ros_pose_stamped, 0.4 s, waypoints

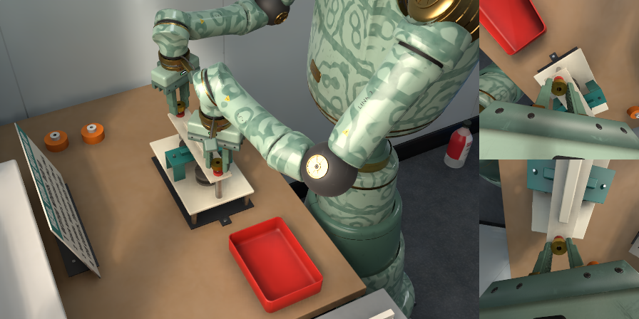R 417 -157 158, 0 0 -100, 80 60 0, 27. L 365 56 158, 0 -2 -100, 86 -51 1, 27. Base. Camera 516 972 1059, -15 -71 -69, -98 21 0
right_pose: {position: {x: 0.4173, y: -0.1573, z: 0.1582}, orientation: {x: -0.445, y: -0.895, z: -0.001, w: 0.003}}
right_gripper: {position: 0.0269}
left_pose: {position: {x: 0.3645, y: 0.0564, z: 0.1584}, orientation: {x: 0.869, y: 0.494, z: -0.002, w: 0.008}}
left_gripper: {position: 0.0269}
base: {forward: 0.0000, left: 0.0000, turn_left: 0.000}

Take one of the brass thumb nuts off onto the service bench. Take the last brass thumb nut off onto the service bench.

right_pose: {position: {x: 0.4071, y: -0.1806, z: 0.1732}, orientation: {x: -0.593, y: -0.805, z: -0.001, w: 0.004}}
right_gripper: {position: 0.0005}
left_pose: {position: {x: 0.3369, y: 0.0471, z: 0.1734}, orientation: {x: 0.943, y: 0.332, z: -0.001, w: 0.006}}
left_gripper: {position: 0.0000}
base: {forward: 0.0002, left: -0.0001, turn_left: -0.001}
